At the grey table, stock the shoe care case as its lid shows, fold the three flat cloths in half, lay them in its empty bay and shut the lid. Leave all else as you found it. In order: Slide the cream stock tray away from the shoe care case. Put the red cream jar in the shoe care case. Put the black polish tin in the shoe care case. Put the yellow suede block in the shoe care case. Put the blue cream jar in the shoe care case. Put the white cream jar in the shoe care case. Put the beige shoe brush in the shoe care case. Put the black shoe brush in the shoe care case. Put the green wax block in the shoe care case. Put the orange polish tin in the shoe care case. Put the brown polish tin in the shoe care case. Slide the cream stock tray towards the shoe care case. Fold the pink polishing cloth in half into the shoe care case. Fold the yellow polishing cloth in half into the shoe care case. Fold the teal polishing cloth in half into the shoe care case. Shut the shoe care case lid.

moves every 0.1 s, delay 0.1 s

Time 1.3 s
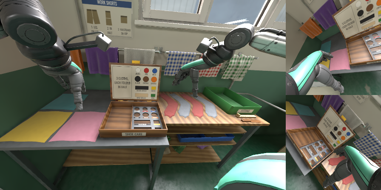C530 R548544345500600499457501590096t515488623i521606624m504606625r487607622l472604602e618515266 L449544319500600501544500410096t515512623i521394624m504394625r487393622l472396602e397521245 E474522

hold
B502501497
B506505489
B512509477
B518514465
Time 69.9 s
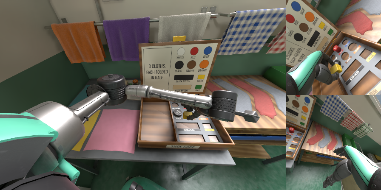C543 R622539265499600499543501590096t515488623i521606624m504606625r487607622l472604602e604511161 L550596318482598509476504403013t516473624i516435625m507455563r490457556l478458551e472553317 E526535

L539503495500492499500e542491480
L534505496500492500500e537490479
L529505498500492499500e532493479
L522507498500493499500
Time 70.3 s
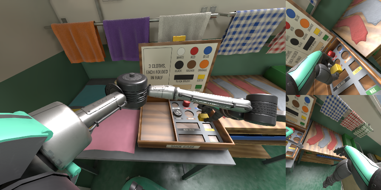C543 R622539265499600499543501590096t515488623i521606624m504606625r487607622l472604602e604511161 L567598316481598507488505401013t516473624i516435625m507455563r490457556l478458551e491548309 E526535

L516509499500495499500
L512516500
L509521500
L506520500
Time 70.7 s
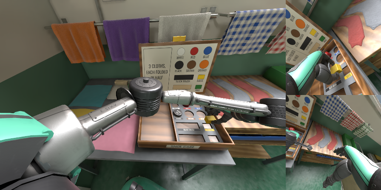C543 R622539265499600499543501590096t515488623i521606624m504606625r487607622l472604602e604511161 L575602315481598505496504400013t516473624i516435625m507455563r490457556l478458551e499549301 E526535

L503515501
L501508501
hold
hold
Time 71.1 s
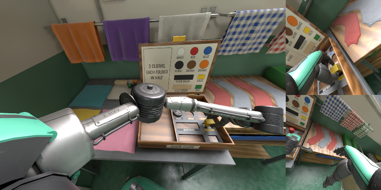C543 R622539265499600499543501590096t515488623i521606624m504606625r487607622l472604602e604511161 L577609316481598505496504400013t516473624i516435625m507455563r490457556l478458551e500552299 E526535

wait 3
L499501500
L499503499
L499505499
L499505499
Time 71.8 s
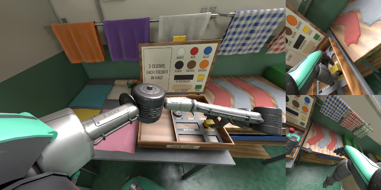C543 R622539265499600499543501590096t515488623i521606624m504606625r487607622l472604602e604511161 L577610316481598505496505400013t516473624i516435625m507455563r490457556l478458551e500553299 E526535

L499505500
L500505500
L500505500
L500505500
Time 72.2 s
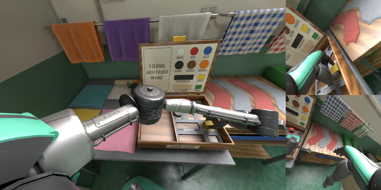C543 R622539265499600499543501590096t515488623i521606624m504606625r487607622l472604602e604511161 L576612315481598505495504400013t516473624i516435625m507455563r490457556l478458551e500554299 E526535

L500505500
L499506500
L499504500
L500500500t500488497
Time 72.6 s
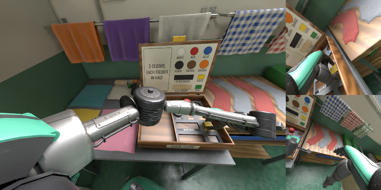C543 R623539265499600499543501590096t515488623i521606624m504606625r487607622l472604602e604511161 L577614316482598505495505400013t516473624i516435625m507455563r490457556l478458551e500555298 E526535

hold
hold
L499500500
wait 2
Lt500490498i501511497
Lt500495499i500505499
Lt500501500i500499500
hold
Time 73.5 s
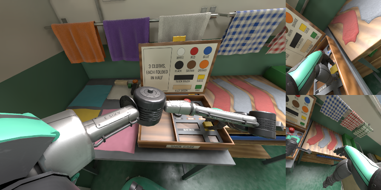C543 R622539265499600499543501590096t515488623i521606624m504606625r487607622l472604602e604511161 L576614315481598505495505400014t516474624i515434625m507455563r490457556l478458551e500555298 E526535

Lt500502500i500498500
Lt500502500i500498500
Lt500504500i500496500
Lt499506500i500495500m500501505r500502504l500501501
Lt499506500m500502507r500501504l501502505
Lt499505500m500502508r500502507l500501504
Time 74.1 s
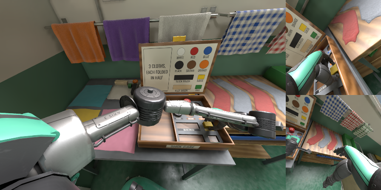C543 R622539265499600499543501590096t515488623i521606624m504606625r487607622l472604602e604511161 L576614316481598505496504400021t515478624i515429625m507456565r490458558l478459552e500555298 E526535

Lt500504501m500500506l500501503
Lt500503501m500499504r500500504l500500502
Lm500499503r500500502
Lr500500502l500500502
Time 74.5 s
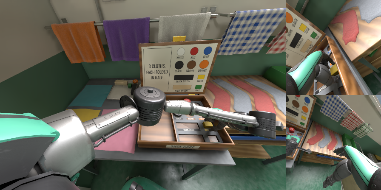C543 R623539265499600499543501590096t515488623i521606624m504606625r487607622l472604602e604511161 L576614316481598505496504400025t515482625i515427625m507457573r490459564l478460557e500555298 E526535

Lt500501500
L500500500r500500502l500500502
L500496500t501500500
L499490500l501500501
L499483500t500498500
L498478500i500499500l501501501
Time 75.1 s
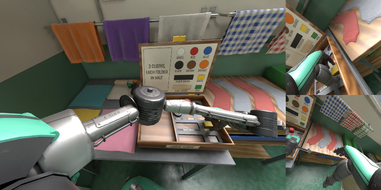C543 R622539265499600499543501590096t515488623i521606624m504606625r487607622l472604602e604511161 L576612315481598505495504400025t515482625i515427625m507457574r490459566l478460559e500554299 E526535

L495478501501501500500
L492483502501504499500i500498500
L483486504500507499500t500501500
L472488506500509498500
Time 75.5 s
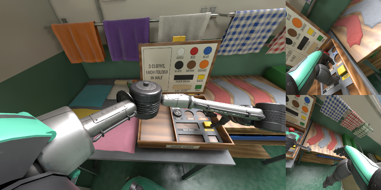C543 R622539265499600499543501590096t515488623i521606624m504606625r487607622l472604602e604511161 L574604316482598507493506400024t515481625i515426626m507457574r490459566l479461560e497551302 E526535

L462489509500510498500t500502500i499499500e456495531
L455491510500510498500t500501500e450493530
L451492512500509499500t500502500i500498500
L450494512500509499500t500500499i500499500
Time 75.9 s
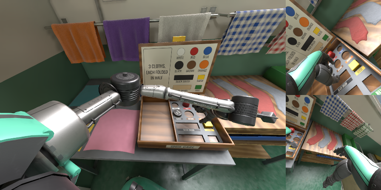C543 R623539265499600499543501590096t515488623i521606624m504606625r487607622l472604602e604511161 L560599319487599510479507402026t515482625i515425626m507457574r490459566l479461560e480550315 E526535

L452495513500510498500t500502500i500498500
L454497512501509499500t500501500i500499500e442494510
L456498511501508499500t500502500i500498500e444492505
L456499511500508499500i500499500e443493500
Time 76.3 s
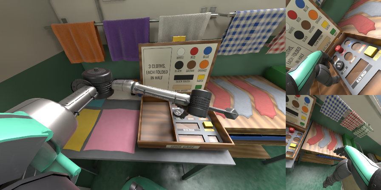C543 R623539265499600499543501590096t515488623i521606624m504606625r487607622l472604602e604511161 L540597324491599512466508406028t515483624i515423626m507457574r490459566l479461560e455548322 E526535

L455499512500508499500t500502500i500498500e440494495
L454498512500507499500t500501500i500499500e438493489
L453498512500507499500t500502500i500498500e437492482
L452499513500508498500t500501500i500499500e437491474
